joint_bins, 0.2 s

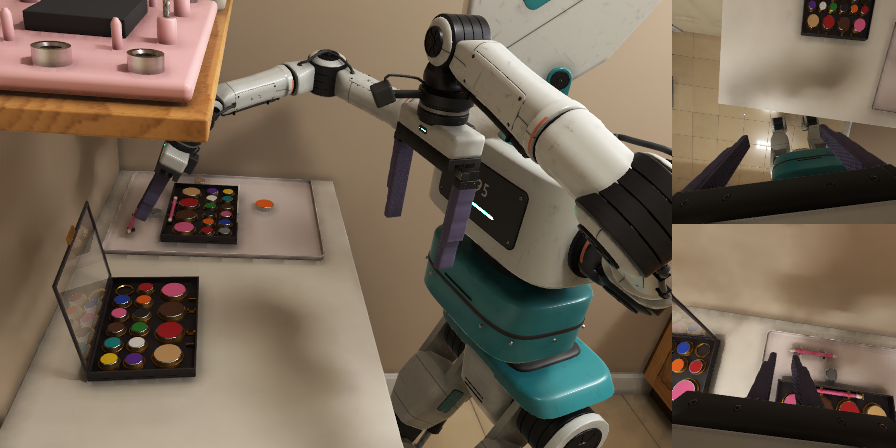R joints 109 65 -115 87 -99 61 42, 593 -462 81, 44 -12 -89, -28 -96 -1, 28. L joints 126 25 -79 109 -50 101 -89, 291 64 293, 0 0 -100, 0 -100 0, 128. Torso joints 302. Base. Camera 713 643 683, -40 -78 -49, -91 40 11

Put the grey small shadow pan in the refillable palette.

132 139 123 112 142 129 99 56 128 128 128 128 128 128 128 255 128 128 128 128
